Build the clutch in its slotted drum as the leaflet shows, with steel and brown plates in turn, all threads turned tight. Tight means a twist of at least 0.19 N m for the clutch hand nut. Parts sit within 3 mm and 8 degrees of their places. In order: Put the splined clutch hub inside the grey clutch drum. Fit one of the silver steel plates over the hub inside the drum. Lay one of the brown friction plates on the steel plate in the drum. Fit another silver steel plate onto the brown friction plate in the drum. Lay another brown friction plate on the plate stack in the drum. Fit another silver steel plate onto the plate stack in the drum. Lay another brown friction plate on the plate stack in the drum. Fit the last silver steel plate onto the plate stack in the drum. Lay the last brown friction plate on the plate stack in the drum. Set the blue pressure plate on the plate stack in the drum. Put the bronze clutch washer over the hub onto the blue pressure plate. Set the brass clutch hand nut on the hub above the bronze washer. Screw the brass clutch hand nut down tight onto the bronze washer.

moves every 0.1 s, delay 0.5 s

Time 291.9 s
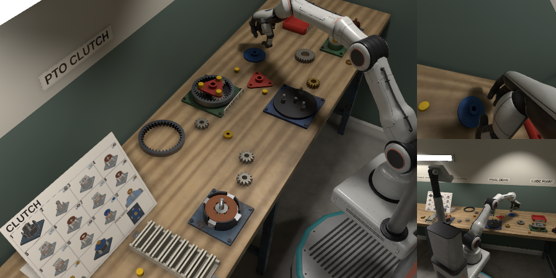C548 R560797674496600503455496589027t523532655i523600656m509562605r486557594l470556585e634725556

R501507499
hold
hold
hold
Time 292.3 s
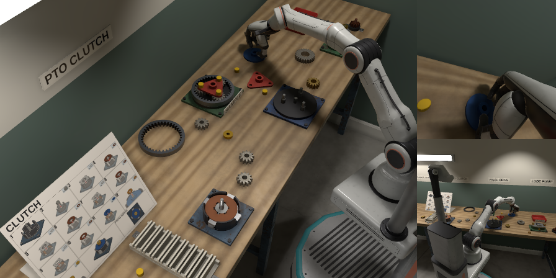C548 R557811675497600502454496589027t523532655i523600656m509562605r486557594l470556585e631731559

hold
Rt501507500i500495500
R501501500
Ri501495500
Rt500498500i501495500
Ri501495500
Ri500495500
